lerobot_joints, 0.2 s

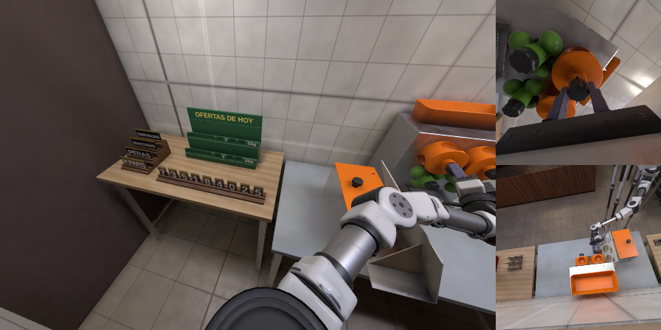R joints 31 93 113 53 -8 -76 -60, 840 -579 325, 99 -11 7, 2 67 74, 37. Torso joints 678. Base. Camera 252 21 718, 74 19 -65, 24 -97 0
{"j1.pos": 31.3, "j2.pos": 92.6, "j3.pos": 112.8, "j4.pos": 52.6, "j5.pos": -7.9, "j6.pos": -76.4, "j7.pos": -60.0, "grip.pos": 33, "t1.pos": 677.9, "forward.pos": 0.0, "left.pos": 0.0, "turn_left.pos": 0.0}

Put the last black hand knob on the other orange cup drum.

{"j1.pos": 31.4, "j2.pos": 92.7, "j3.pos": 112.7, "j4.pos": 52.3, "j5.pos": -8.0, "j6.pos": -76.2, "j7.pos": -59.8, "grip.pos": 22, "t1.pos": 677.9, "forward.pos": 0.0, "left.pos": 0.0, "turn_left.pos": 0.0}
